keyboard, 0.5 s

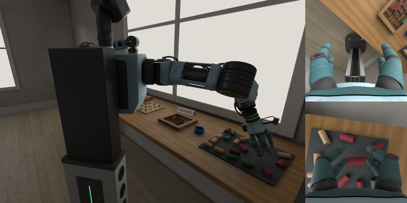R 491 404 604, 37 86 -34, -67 0 -74, 45, tips 19 -31 131, 19 30 131, -19 32 131, -19 -31 131. L -117 161 996, 0 100 0, 98 0 -21, 112, tips 19 66 131, 19 -66 131, -19 -66 131, -19 66 131. Base. Camera 1283, 0 29 96, 100 0 0

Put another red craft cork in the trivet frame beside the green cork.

R> a63 r12 w93 e2 x1
